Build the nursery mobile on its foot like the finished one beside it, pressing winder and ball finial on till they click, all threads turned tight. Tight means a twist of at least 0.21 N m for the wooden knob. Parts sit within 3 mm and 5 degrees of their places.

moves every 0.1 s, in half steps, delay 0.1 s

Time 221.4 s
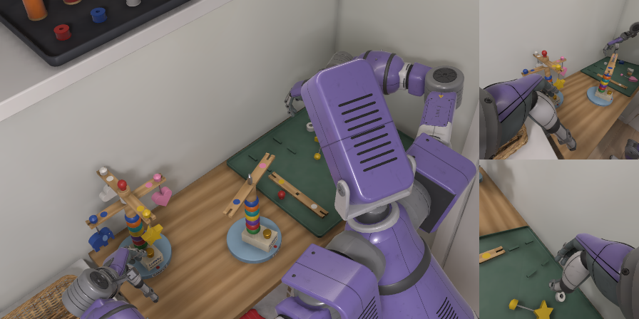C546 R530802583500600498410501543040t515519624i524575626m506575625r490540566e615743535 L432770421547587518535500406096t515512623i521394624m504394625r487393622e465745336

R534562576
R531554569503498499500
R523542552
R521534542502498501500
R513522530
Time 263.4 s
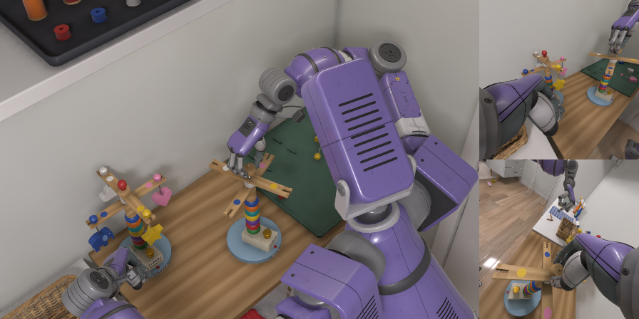C546 R489761489500600500419500441024t515525624i524564625m506565625r490543556e574722537 L432770421547587518535500406000t521456581i517452625m506456574r490460566e465745336

R500520500
R498514499499500502500
R500508500
hold
hold
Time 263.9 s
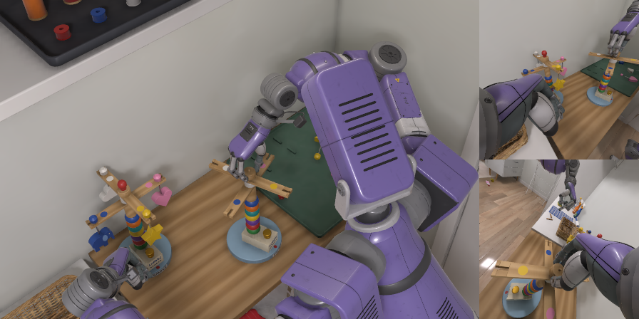C546 R489764489498600500419498442024t515525624i524564625m506565625r490543556e575724537 L432770421547587518535500406000t521456581i517452625m506456574r490460566e465745336

R500502500501540498500
R500504500498580499500
R500502500497596501500
R500502500498598499500e487440475
R500502500498602499500t502513497i498495499m500490497
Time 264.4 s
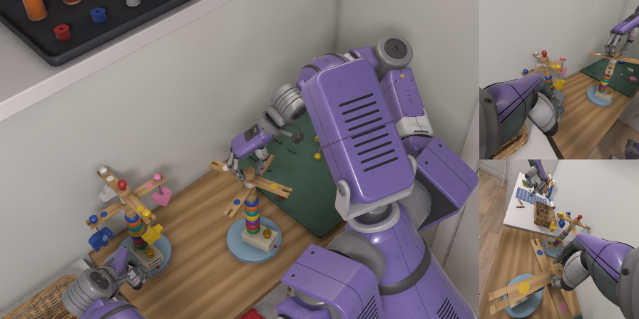C546 R489764489499600500400499490024t514526624i524564625m506565625r490543556e577718536 L432770421547587518535500406000t521456581i517452625m506456574r490460566e465745336

R500502500500606500500
R500504500500606500500e430438447
R500504500500606500500
R501502498500604500500e421448432
R501504498498604499500
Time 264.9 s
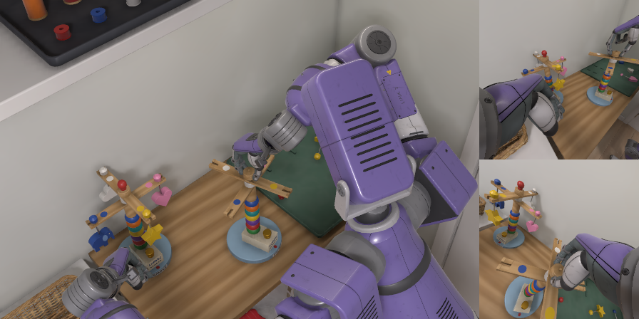C546 R489764490498600500434499575024t514525624i523564625m506565625r490543556e563702524 L432770421547587517535500406000t521456581i517452625m506456574r490460566e465745337

R501504498499602497500
R501504498499606497500e426486434
R502504496499604497500
R502502496498604499500
R500504496498606499500
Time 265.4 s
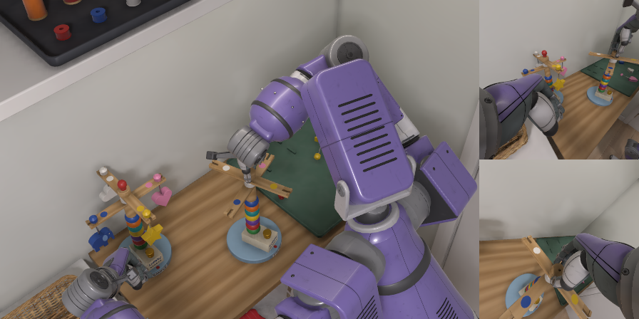C546 R489764490498600500522500598024t515526624i523565626m506565625r490543556e544696508 L432770421547587517535500406000t521456581i517452625m506456574r490460566e465745337

R500504496498600499500e459508464
R500502496498568499500
R498502495498532499500
hold
hold
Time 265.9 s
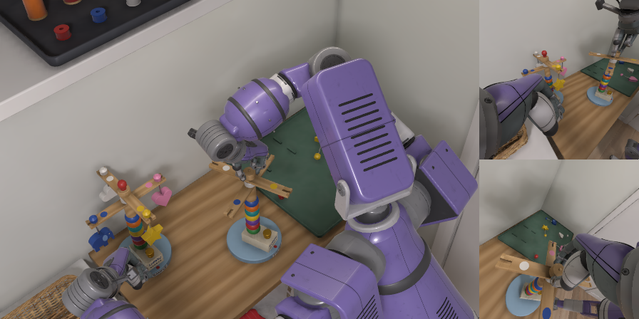C546 R489764490499600501573501568024t515526624i523565626m506565626r490543556e536698501 L432770421547587517535500406000t521456581i517452625m506456574r490460566e465745336

R499502497498494499500t501511497i500496498m500492496
R499500497498484499500t501505499i500498499m500496498e506492496
R497500497500448500500t499500500i500501500m500501500
R499500497500410500500t499499500
R499500497500392500500t499498500i499501500m500501500
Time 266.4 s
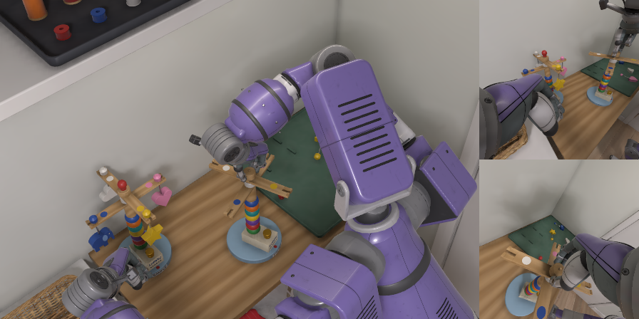C546 R489764490499600501553500585026t516525624i523567626m506567625r490543556e537697502 L432770421547587518535500406000t521456581i517452625m506456574r490460566e465745337

R500500500500386500500t500497500i500501500m500502500e558490546
R498500499502388501500t500495500i500504500m500505500r500500501
R501500498502386501500t500497500i500505500m500505500r500498505e569528577
R501500498500390500500t500499500i500504500r500499505
R501500503500388500500m500501500r500499505
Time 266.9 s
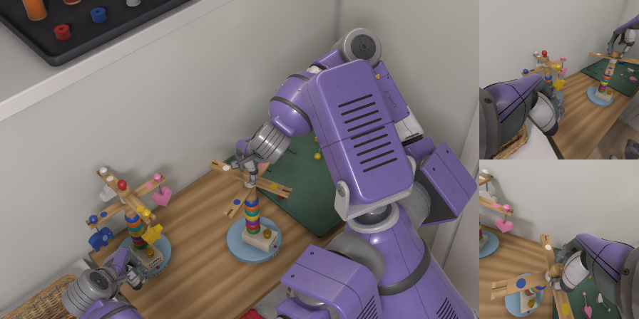C546 R489764489499600500464499593035t515521624i523571626m506571626r490542557e552697515 L432770421547587518535500406000t521456581i517452625m506456574r490460566e465745336

R501498503502390501500r500499505
R500500500502390501500r500499505e582558561
R500500500500392500500
R499500502500398500500
R498502504500400500500
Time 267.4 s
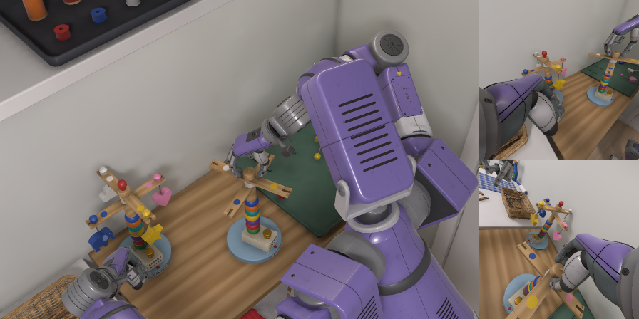C546 R489764489499600501402499519036t515521624i523573626m506573626r490540565e573712533 L432770421547587518535500406000t521456581i517452625m506456574r490460566e465745336

R499500502500402500500e506568525
R499500502500402500500e476582520 Le502504501
R499502502501396498500
R497500501501392498500
R498500499502388501500
